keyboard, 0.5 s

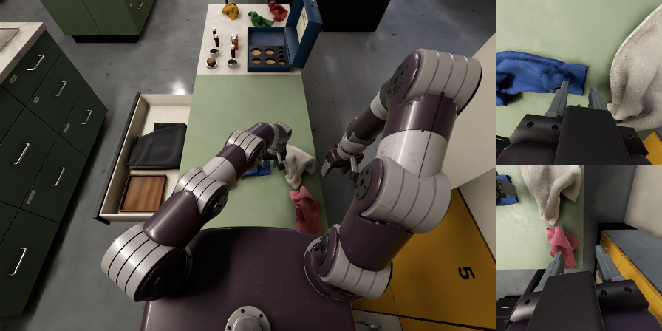R 303 695 375, 0 100 0, 98 0 17, 61. L 92 855 496, -10 99 0, 99 10 1, 40. Base. Head 0 60. Camera 1024, 0 87 50, 100 0 0

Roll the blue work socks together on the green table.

L> a2 f23 w1 x8
